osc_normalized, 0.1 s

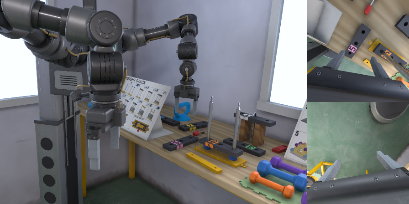R 354 -550 1015, 0 0 -100, 0 100 0, 110. L 458 163 932, 0 0 -100, 97 -26 0, 78. Base. Camera 604 -1134 1308, -22 94 -25, 97 24 3

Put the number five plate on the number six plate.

[0.000, 0.000, 0.000, 0.000, 0.000, 0.000, -1.00, -0.018, 0.009, -0.117, 0.003, -0.005, -0.101, -0.42, 0.000, 0.000, 0.000]
